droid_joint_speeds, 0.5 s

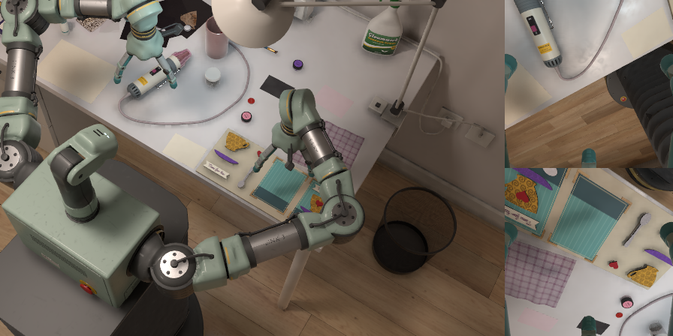R joints 95 43 -86 101 -125 119 108, 503 -227 154, 0 0 -100, 0 100 0, 142, tips 0 -82 147, 71 41 147, -71 41 147. L joints 106 39 -86 103 -119 126 -68, 473 186 235, 0 0 -100, 0 -100 0, 142, tips 0 82 147, 71 -41 147, -71 -41 147. Torso joints 255. Base. Camera -315 -519 1678, 43 20 -88, 54 -84 8

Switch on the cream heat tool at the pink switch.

[0.00, 0.00, 0.00, 0.01, 0.00, 0.00, 0.01, 0.00, 0.000, 0.000, 0.000, 0.000, 0.000, 0.000, 0.000, 0.000, 0.000, 0.00, 0.00, 0.00, 0.01, 0.00, 0.00, 0.00, 0.00, 0.000, 0.000, 0.000, 0.000, 0.000, 0.000, 0.000, 0.000, 0.000, 0.000, 0.106, -0.086, 0.036]
